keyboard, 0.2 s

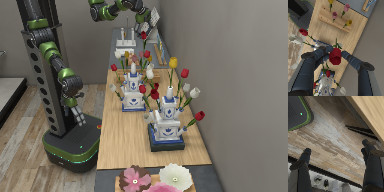R -357 793 920, 9 99 -10, 75 -13 -64, 126, tips 0 -75 146, 12 74 147, -12 74 147. L 7 449 1276, 2 97 24, 93 -11 35, 23, tips 0 22 145, 12 -15 146, -12 -22 146. Base. Camera 873, 1 57 82, 100 -2 0

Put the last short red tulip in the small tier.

L> a28 r6 s36 i1 e6 j1 x3
